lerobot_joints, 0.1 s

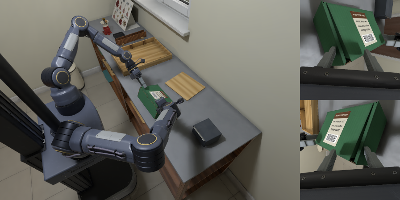R joints 40 61 47 95 -23 35 -4, 524 -98 142, 13 71 -69, 19 -70 -68, 66. L joints 36 56 37 99 -6 27 -14, 516 100 140, 18 -70 -69, -13 -71 69, 66. Torso joints 588. Base. Camera 222 -632 936, 26 58 -77, 88 -47 -6
{"right_j1.pos": 40.4, "right_j2.pos": 61.5, "right_j3.pos": 46.5, "right_j4.pos": 94.6, "right_j5.pos": -23.5, "right_j6.pos": 34.6, "right_j7.pos": -4.2, "right_grip.pos": 60, "left_j1.pos": 36.4, "left_j2.pos": 55.7, "left_j3.pos": 37.0, "left_j4.pos": 99.3, "left_j5.pos": -6.0, "left_j6.pos": 26.6, "left_j7.pos": -14.5, "left_grip.pos": 60, "t1.pos": 588.3, "forward.pos": 0.0, "left.pos": 0.0, "turn_left.pos": 0.0}

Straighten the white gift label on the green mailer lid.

{"right_j1.pos": 35.0, "right_j2.pos": 63.0, "right_j3.pos": 45.4, "right_j4.pos": 84.1, "right_j5.pos": -19.7, "right_j6.pos": 46.7, "right_j7.pos": 0.1, "right_grip.pos": 59, "left_j1.pos": 30.9, "left_j2.pos": 56.6, "left_j3.pos": 34.1, "left_j4.pos": 89.4, "left_j5.pos": -3.6, "left_j6.pos": 39.0, "left_j7.pos": -8.1, "left_grip.pos": 59, "t1.pos": 588.4, "forward.pos": 0.0, "left.pos": 0.0, "turn_left.pos": 0.0}
